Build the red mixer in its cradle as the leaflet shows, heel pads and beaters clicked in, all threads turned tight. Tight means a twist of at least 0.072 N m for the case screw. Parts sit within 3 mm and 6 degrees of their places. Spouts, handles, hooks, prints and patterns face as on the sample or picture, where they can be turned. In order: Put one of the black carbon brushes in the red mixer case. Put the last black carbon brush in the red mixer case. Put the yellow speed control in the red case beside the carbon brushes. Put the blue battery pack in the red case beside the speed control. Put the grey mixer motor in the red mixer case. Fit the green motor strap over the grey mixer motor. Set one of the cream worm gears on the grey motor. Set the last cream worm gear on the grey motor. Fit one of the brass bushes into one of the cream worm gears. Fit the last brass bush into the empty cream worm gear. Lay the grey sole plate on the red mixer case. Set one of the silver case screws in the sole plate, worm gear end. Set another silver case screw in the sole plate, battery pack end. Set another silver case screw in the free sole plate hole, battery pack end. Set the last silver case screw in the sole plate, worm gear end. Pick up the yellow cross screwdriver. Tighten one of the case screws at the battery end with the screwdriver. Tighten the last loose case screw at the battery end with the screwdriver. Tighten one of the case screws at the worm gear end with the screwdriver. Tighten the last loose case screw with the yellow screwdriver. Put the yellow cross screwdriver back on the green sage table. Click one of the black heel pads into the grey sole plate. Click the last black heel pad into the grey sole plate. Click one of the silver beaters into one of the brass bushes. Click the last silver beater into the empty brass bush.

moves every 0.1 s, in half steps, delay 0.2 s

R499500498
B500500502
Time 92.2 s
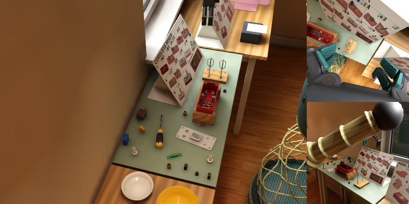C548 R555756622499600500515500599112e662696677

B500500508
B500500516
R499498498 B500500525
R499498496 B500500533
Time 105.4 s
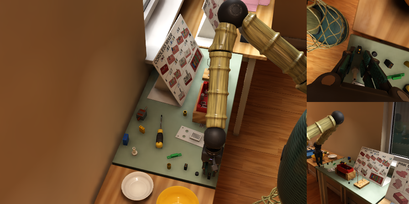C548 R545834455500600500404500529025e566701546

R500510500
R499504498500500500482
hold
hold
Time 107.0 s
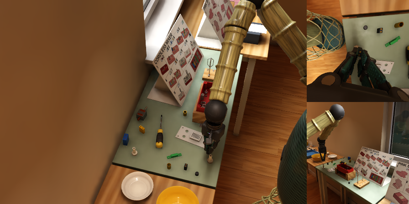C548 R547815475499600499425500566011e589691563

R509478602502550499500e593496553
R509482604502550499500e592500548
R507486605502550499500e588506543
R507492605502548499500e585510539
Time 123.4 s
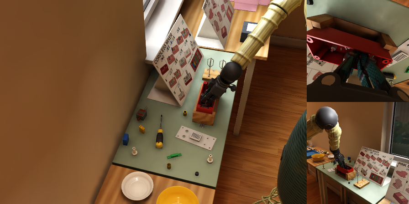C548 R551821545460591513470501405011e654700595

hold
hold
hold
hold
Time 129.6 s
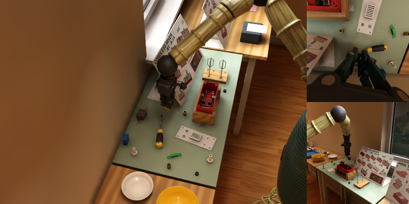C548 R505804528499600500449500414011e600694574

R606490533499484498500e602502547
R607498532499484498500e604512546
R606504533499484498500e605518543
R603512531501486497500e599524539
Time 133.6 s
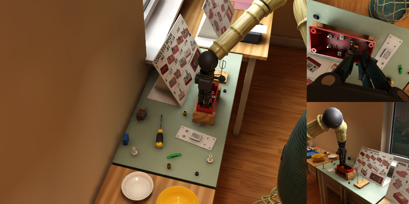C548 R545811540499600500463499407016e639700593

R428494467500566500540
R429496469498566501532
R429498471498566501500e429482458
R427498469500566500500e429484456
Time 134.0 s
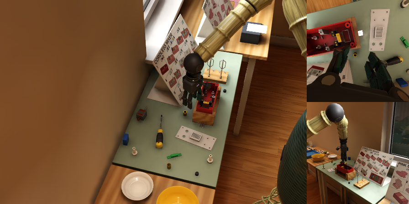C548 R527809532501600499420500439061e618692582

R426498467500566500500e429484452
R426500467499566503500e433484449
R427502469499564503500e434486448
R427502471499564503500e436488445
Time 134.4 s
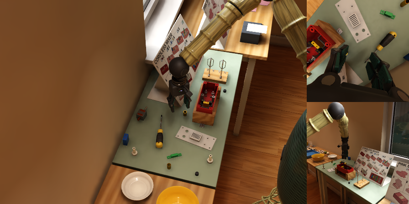C548 R514809526501600498402501479061e606689574

R427502469499566503500e438492445
R427504469499566503500
R427504469498566501500
R427506469499566503500
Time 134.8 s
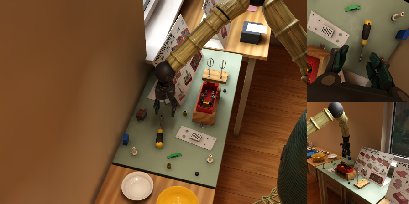C548 R496810519499600497406500533061e589686559

R429508469501566502500
R429510469501564502500e443504435
R427512471499564504500e445508436
R427514471499566504500e446510432
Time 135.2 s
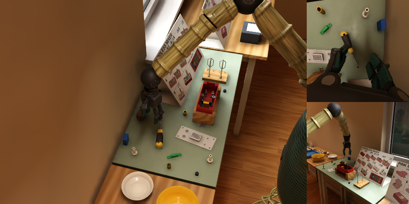C548 R480812512497600497433500574061e576686545

R429514471499566503500e445512428
R431520470501566502500e445518428
R434524471501564504500
R441532475501560504500
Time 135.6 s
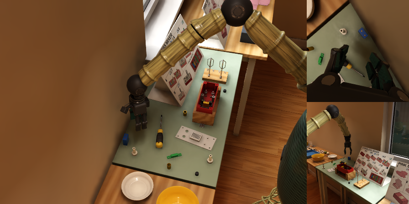C548 R467815507495600498470501595061e567688533

R451534480501552504500
R470532487501540504500
R485526494501528502500
R496516499501516502500
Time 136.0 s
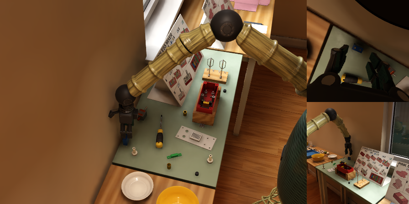C548 R455822502494600501512500599061e556694519

hold
hold
R502498499
hold
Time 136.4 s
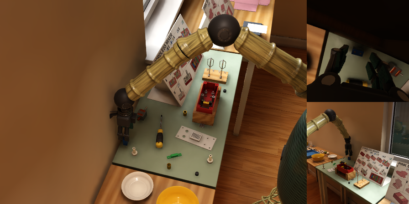C548 R454825501493600502522499597061e553696514

hold
R509510497498500501490
R517522494
R514530498
R508532497
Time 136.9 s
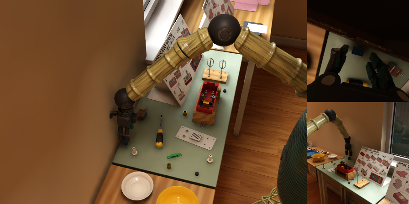C548 R454826501493600502522500598058e553696515

R502526499
R500518500
hold
R502502499500500500481
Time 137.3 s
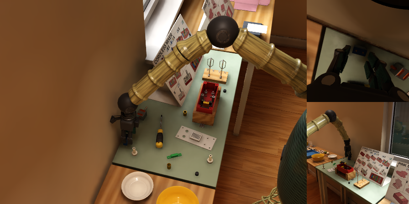C548 R456832500493600501522500598051e552698514

hold
hold
hold
R500496500
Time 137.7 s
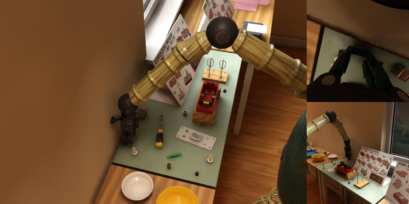C548 R457833500493600501522500598037e552699514

R500480500500500500493
R504460501500496500504
R517438507500486500500e531462524
R532426513500474500500e544452538
R551424521500466500500e558442548
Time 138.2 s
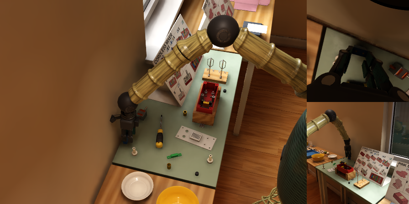C548 R457828501493600501520500598037e555694516

R568432528501462497500e567442558
R578442533501460497500
R586452537499458498500
R590460538499458498500
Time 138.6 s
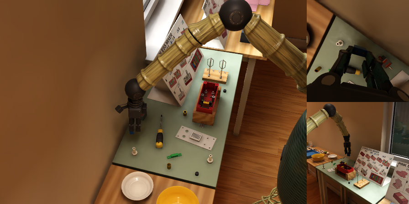C548 R467814505492600500498500600037e565684525

R593466539499458498500
R595472538499458498500
R595478540499458498500
R598484541499458498500e586490575
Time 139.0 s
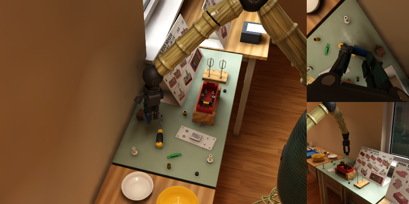C548 R486805513493600498467500594037e582675539

R598486541499458498500e588496576
R598488541501458497500e591500571
R598492541501458497500
R598496541499458498500
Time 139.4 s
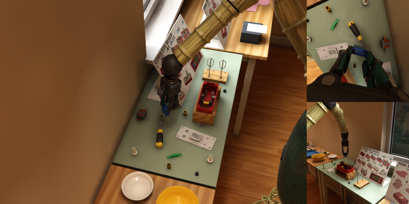C548 R506801522493600495440500580037e601671555

R598498541499458498500
R598500541501460497500
R597506540501460497500e597526559
R595516538499462498500
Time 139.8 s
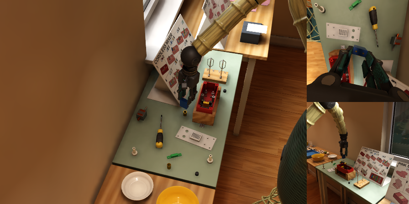C548 R527799531495600494418499557037e622673569

R586530537499468498500
R554550522499480498500
R519564506
R499560498e464518506
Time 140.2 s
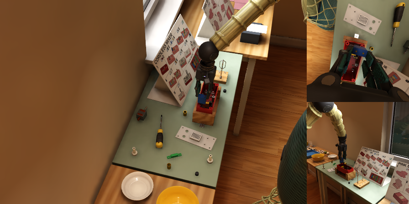C548 R548804540497600493405499531037e642681581

R499544498e472514505
R503520501e486508502
R503506501e498502501
Re500502500
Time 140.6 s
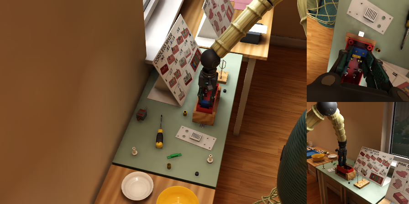C548 R549814540498600493405500530037e637683582

R499498496
R499498498
R499504498502500499500
R499508496
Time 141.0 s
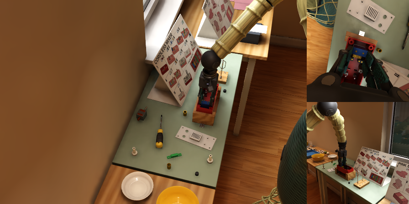C548 R549815540498600493405500530037e636683582

R499510496
R500510500
R500510500
R500514500
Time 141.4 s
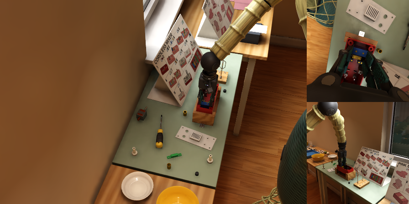C548 R549817540498600494405500530037e634683581

R498500501500500500500
R500500500
hold
hold
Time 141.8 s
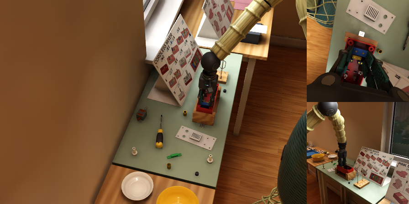C548 R549817540497600493405500530037e635684582

hold
hold
hold
R500502500502500499500
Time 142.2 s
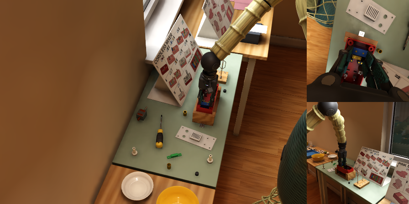C548 R549817540498600493405500530037e635683582

R502504499
R501504502
hold
R498504501
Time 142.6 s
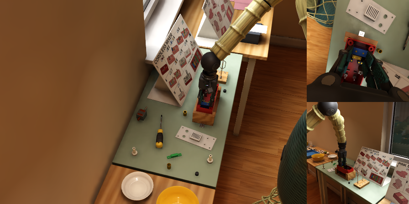C548 R549817540498600494405500530037e635683582

hold
R499504496
hold
R501506497
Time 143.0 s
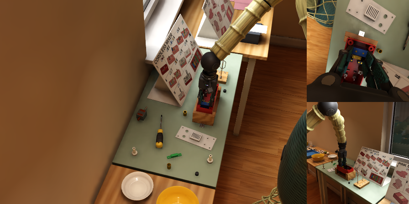C548 R549817540498600494405500530037e634683582

R504506499
hold
R504506501
R503506503
R499506504
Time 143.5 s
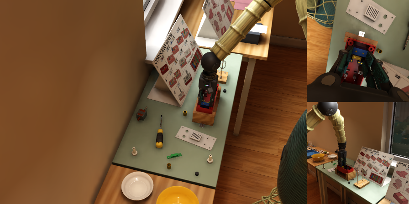C548 R549817540497600494405500530037e635683582

R497504503
R496504501
R495504497
R496506495
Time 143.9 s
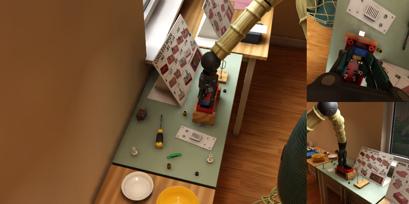C548 R549817540498600493404500530037e635683582

R500506494
R504506494
hold
R504506494
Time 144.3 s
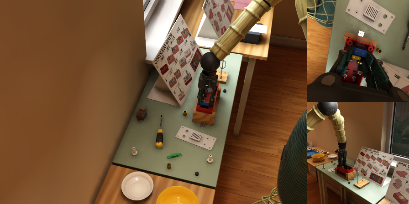C548 R548817540498600494405500530037e634683581

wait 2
R503504497
R504500499
R503498503
hold
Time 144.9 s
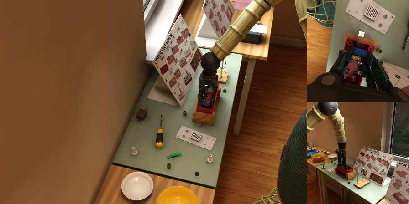C548 R548817540498600494405500530037e634682581

R501502502
R500506500
R500508500
R500512500
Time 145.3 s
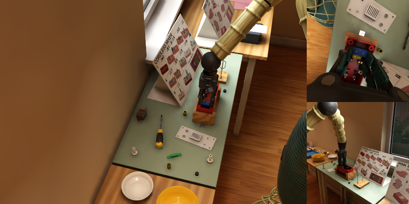C548 R549817540498600494405500530037e634683581

R497498499
hold
R499494498
hold
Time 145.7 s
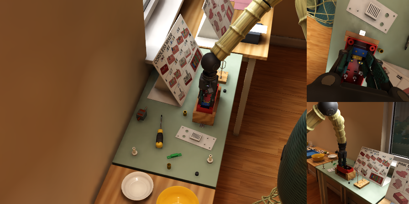C548 R549818541498600494405500530037e634683581

hold
hold
R499496498
R499494496
hold
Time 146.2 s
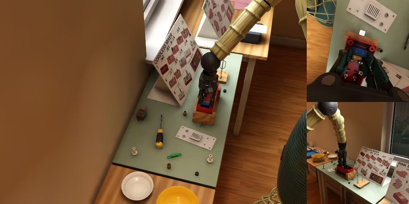C548 R549817541498600494405500530037e634682581

R499500496
R499506496
R499508496
R499510496
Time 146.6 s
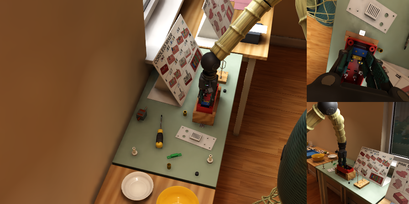C548 R549817540498600495405500530037e634682580

R499510496
R499498498
hold
hold
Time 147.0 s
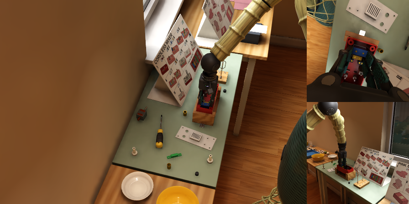C548 R549818540498600494405500530037e633682581

hold
R499498496500500500500
hold
hold
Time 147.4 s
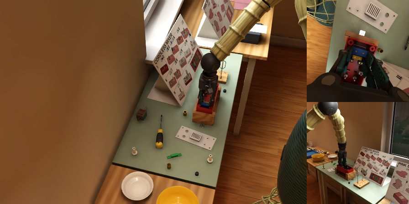C548 R549818540498600495405500530037e633682580

R499494496
R499496496
R498500494
R499506496
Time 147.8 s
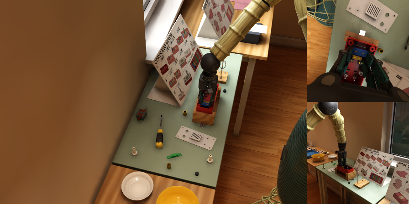C548 R549818540499600495405500530037e633682580

R499508496
R499500498500500500500
R499498496498500501500
hold
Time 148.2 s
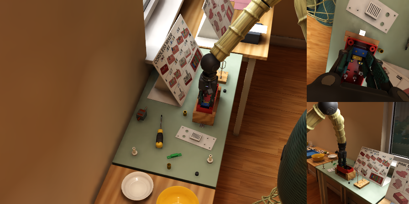C548 R549818540499600495405500530037e632682580

hold
hold
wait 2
R499498498
R498496501
